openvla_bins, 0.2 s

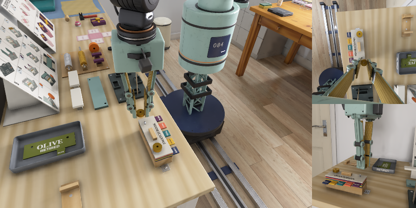R -49 15 628, -2 73 68, -99 9 -13, 25. Camera 552, 1 -74 -68

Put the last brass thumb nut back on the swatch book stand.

135 131 127 129 98 100 23
